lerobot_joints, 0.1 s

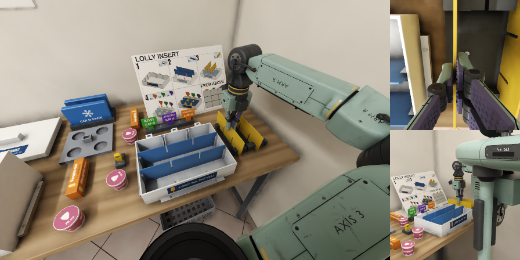R joints 74 111 -81 105 -67 93 14, 668 -144 81, 0 0 -100, 33 -94 0, 2. Torso joints 592. Base. Head -1 44. Camera 238 -2 475, 72 -1 -70, -2 -100 0
{"j1.pos": 74.5, "j2.pos": 111.1, "j3.pos": -80.7, "j4.pos": 105.0, "j5.pos": -67.0, "j6.pos": 93.0, "j7.pos": 13.6, "grip.pos": 2, "t1.pos": 591.7, "forward.pos": 0.0, "left.pos": 0.0, "turn_left.pos": 0.0, "pan.pos": -0.9, "tilt.pos": 44.0}

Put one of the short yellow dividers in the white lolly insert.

{"j1.pos": 74.2, "j2.pos": 113.5, "j3.pos": -77.8, "j4.pos": 102.0, "j5.pos": -64.1, "j6.pos": 96.1, "j7.pos": 12.5, "grip.pos": 0, "t1.pos": 591.8, "forward.pos": 0.0, "left.pos": 0.0, "turn_left.pos": 0.0, "pan.pos": -1.0, "tilt.pos": 43.9}
